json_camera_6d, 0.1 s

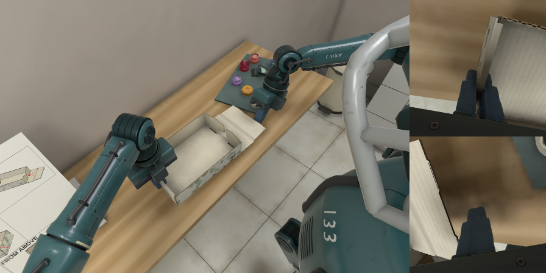R 160 -38 785, -26 78 56, 70 -25 67, 0. L -112 113 637, 9 59 80, 74 -58 34, 6. Base. Camera 1477, -9 -59 -80
{"right": {"position": [0.160, -0.038, 0.785], "rotation": [-0.668, -0.570, 0.478, 0.695, -0.251, 0.674], "gripper": 0.000}, "left": {"position": [-0.112, 0.113, 0.637], "rotation": [-0.663, -0.569, 0.486, 0.743, -0.576, 0.341], "gripper": 0.006}, "base": [0.000, 0.000, 0.000]}

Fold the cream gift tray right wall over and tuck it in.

{"right": {"position": [0.152, -0.028, 0.786], "rotation": [-0.668, -0.571, 0.477, 0.682, -0.213, 0.700], "gripper": 0.000}, "left": {"position": [-0.112, 0.115, 0.640], "rotation": [-0.664, -0.570, 0.484, 0.743, -0.575, 0.341], "gripper": 0.000}, "base": [0.000, 0.000, 0.000]}
